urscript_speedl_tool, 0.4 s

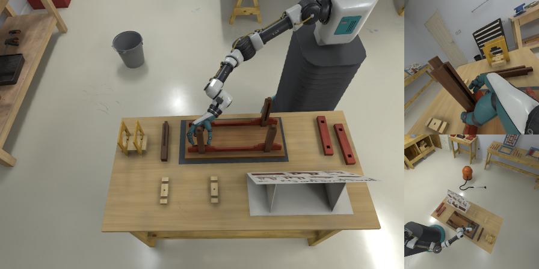R -71 1060 604, -2 43 -90, -100 -2 1, 56, tips 15 11 125, 24 83 125, 7 82 125, -9 40 65, -21 39 59. Base. Camera 1156, -5 85 52, 100 6 0

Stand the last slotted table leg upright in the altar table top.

speedl(in_tool([-0.002, 0.006, -0.048, 0.00, 0.00, 0.00]), a=5)
rq_move(105)
set_thumb([0.000, 0.000, 0.000])
set_index([0.000, 0.000, 0.000])
set_middle([0.000, 0.000, 0.000])
set_ring([0.000, 0.000, 0.000])
set_little([-0.001, 0.003, 0.003])
set_base([0.000, 0.000, 0.000])
